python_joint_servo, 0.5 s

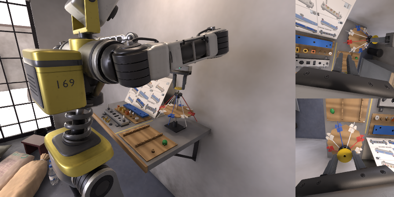R joints 104 20 -102 76 -76 87 -134, 513 -87 256, -1 -1 -100, -13 99 0, 45. L joints 105 48 -90 111 -79 74 56, 445 114 318, 21 -34 -92, -17 -94 31, 14. Torso joints 466. Base. Camera -196 -496 454, 70 64 -32, 68 -73 3
right.servo_j([1.808, 0.357, -1.772, 1.328, -1.325, 1.520, -2.334])
right.gripper.move(0.045)
left.servo_j([1.833, 0.842, -1.565, 1.934, -1.374, 1.284, 0.973])
left.gripper.move(0.014)
torso.move(0.466)
base.move(0.000, 0.000, 0.000)

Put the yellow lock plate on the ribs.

right.servo_j([1.799, 0.357, -1.778, 1.329, -1.336, 1.505, -2.330])
right.gripper.move(0.036)
